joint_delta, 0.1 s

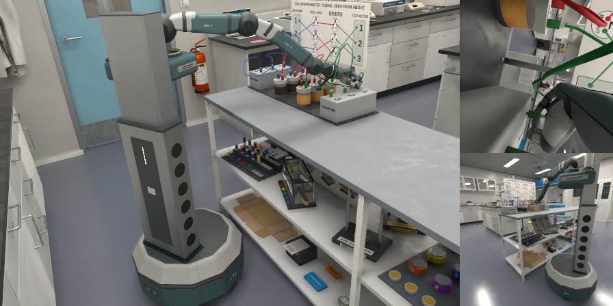R joints 47 87 45 -22 -64, 612 -634 915, 5 -85 -52, 99 -1 12, 0, tips 15 36 105, 18 57 108, 7 46 62. Torso joints 763. Base. Camera -1044 -1131 1437, 71 55 -44, 58 -81 -8

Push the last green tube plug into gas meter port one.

R502519482505503501t504513493i504484491m500500500 B500500500
